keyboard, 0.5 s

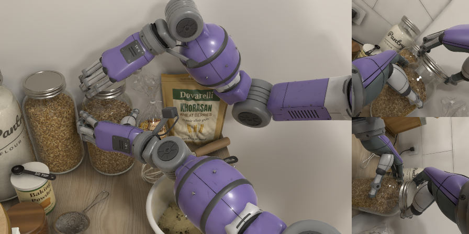R -138 435 683, -49 75 45, -69 -2 -73, 82, tips 13 2 125, 19 98 125, 3 99 125, -13 93 121. L -137 502 659, -23 22 95, 97 5 22, 96, tips 15 11 123, 21 -107 124, 4 -108 125, -13 -104 122. Camera 1583, 1 61 79, 100 -2 0

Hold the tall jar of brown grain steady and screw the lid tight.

R> a1 e16 x15 L> x8 thumb 0 -8 1 index 0 4 0 middle 0 1 0
